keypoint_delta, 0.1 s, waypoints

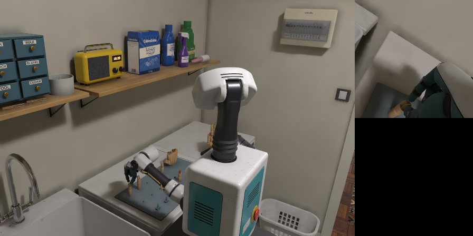R -213 816 1248, -9 100 3, -72 -9 68, 0, tips 15 35 124, 16 59 125, 7 43 73, -10 40 66, -21 39 59. Base. Camera 1761, 1 35 94, 100 -3 0

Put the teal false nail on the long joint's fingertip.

R500490500505500496498500502t500497500i499503500m500500500l500500500 B500500500
